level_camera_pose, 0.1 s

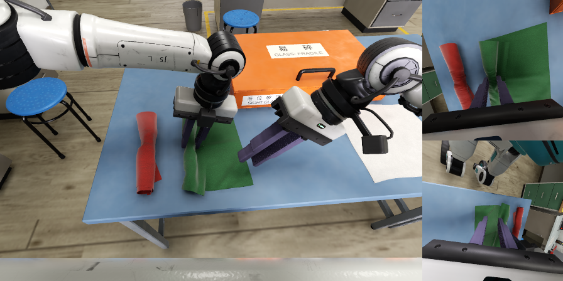R 85 365 212, -57 82 -6, -81 -58 -7, 30. L -55 437 298, -29 96 -3, 95 30 9, 24. Base. Head 0 55. Camera 458, 0 82 57, 100 0 0
R521591303443582494419442493030 L486609325471596497595530509024 B500500500 E500500

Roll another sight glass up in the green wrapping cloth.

R520591304443582495419442493037 L486609325480598498598520509016
